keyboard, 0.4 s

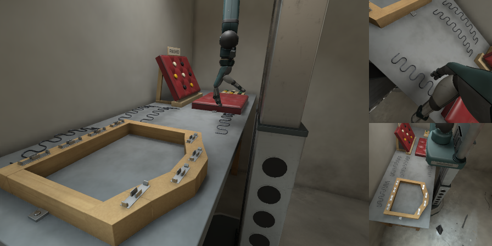R 210 154 813, 56 80 -21, -75 60 28, 96, tips 15 -12 123, 21 106 124, 4 106 125. Base. Camera 1072, 1 32 95, 100 -2 0

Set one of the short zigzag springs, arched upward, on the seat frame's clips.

> a2 f16 w1 x11 thumb 0 12 1 index 0 -12 1 middle 0 -12 0
